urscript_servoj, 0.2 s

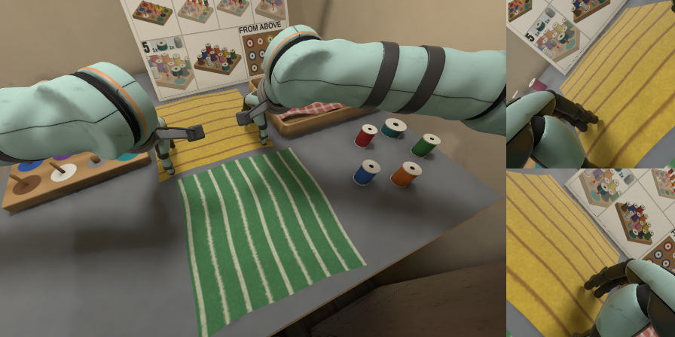R joints 118 50 -77 100 91 -80 81, 632 -5 22, 1 0 -100, 92 40 1, 61, tips 10 4 105, 21 77 107, 3 79 106. L joints 102 68 -59 127 108 -130 144, 558 168 21, 1 1 -100, -94 -35 -1, 59, tips 11 -3 105, 20 -73 108, 2 -75 106. Torso joints 53. Base. Head 0 28. Camera 304 0 315, 60 0 -80, 0 -100 0
servoj([2.0513, 0.8723, -1.3405, 1.7414, 1.5838, -1.3880, 1.4191]) # right
rq_move(62) # right
set_thumb([0.010, 0.004, 0.105]) # right
set_index([0.021, 0.077, 0.107]) # right
set_middle([0.003, 0.079, 0.106]) # right
servoj([1.7732, 1.1787, -1.0310, 2.2150, 1.8874, -2.2707, 2.5164]) # left
rq_move(69) # left
set_thumb([0.011, -0.003, 0.105]) # left
set_index([0.020, -0.073, 0.108]) # left
set_middle([0.002, -0.075, 0.106]) # left
set_torso([0.053])
set_base([0.000, 0.000, 0.0000])
set_head([-0.0003, 0.4888])

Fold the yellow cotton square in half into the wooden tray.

servoj([2.0543, 0.8656, -1.3440, 1.7318, 1.5880, -1.3942, 1.4145]) # right
rq_move(26) # right
set_thumb([0.011, -0.003, 0.105]) # right
set_index([0.019, 0.082, 0.105]) # right
set_middle([0.003, 0.081, 0.106]) # right
servoj([1.7712, 1.1786, -1.0286, 2.2106, 1.8846, -2.2687, 2.5102]) # left
rq_move(31) # left
set_thumb([0.012, 0.003, 0.104]) # left
set_index([0.019, -0.082, 0.106]) # left
set_middle([0.003, -0.082, 0.106]) # left
